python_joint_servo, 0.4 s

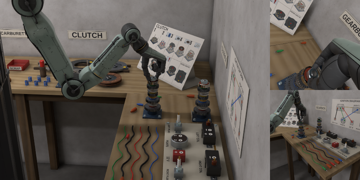R joints -2 15 123 11 -102 -11, 590 78 1081, 0 0 -100, 94 33 0, 12, tips 17 33 148, 21 76 150, 8 52 84, -13 48 75. Torso joints 752. Base. Camera 312 -1552 1786, 11 90 -42, 99 -12 -1
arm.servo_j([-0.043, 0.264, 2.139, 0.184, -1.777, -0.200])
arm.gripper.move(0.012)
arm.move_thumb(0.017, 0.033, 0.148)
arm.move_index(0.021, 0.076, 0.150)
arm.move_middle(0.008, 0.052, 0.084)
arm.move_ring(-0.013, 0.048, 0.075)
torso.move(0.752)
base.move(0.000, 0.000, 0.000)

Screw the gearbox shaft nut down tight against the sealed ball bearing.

arm.servo_j([-0.166, 0.246, 2.169, -0.137, -1.781, 0.151])
arm.gripper.move(0.000)
arm.move_thumb(0.023, 0.057, 0.142)
arm.move_index(0.024, 0.055, 0.143)
arm.move_middle(0.008, 0.052, 0.078)
arm.move_ring(-0.013, 0.049, 0.071)
